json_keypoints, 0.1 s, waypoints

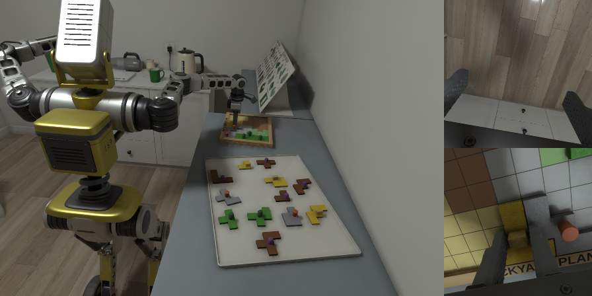R 509 -445 37, 0 0 -100, -100 4 0, 27. L 469 254 195, 0 0 -100, 0 100 0, 110. Base. Camera -693 -462 644, 84 5 -54, 9 -99 4
{"right": {"points": [508.9, -445.8, 157.3, 532.4, -446.1, 37.3, 485.6, -444.5, 37.3]}, "left": {"points": [469.2, 253.7, 314.5, 469.2, 318.7, 194.5, 469.3, 188.7, 194.5]}, "base": [0.0, 0.0, 0.000]}

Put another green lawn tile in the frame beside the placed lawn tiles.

{"right": {"points": [508.0, -447.4, 176.2, 531.3, -447.2, 56.2, 484.5, -445.5, 56.3]}, "left": {"points": [469.1, 253.8, 314.6, 469.2, 318.7, 194.6, 469.2, 188.7, 194.6]}, "base": [0.1, 0.0, 0.001]}
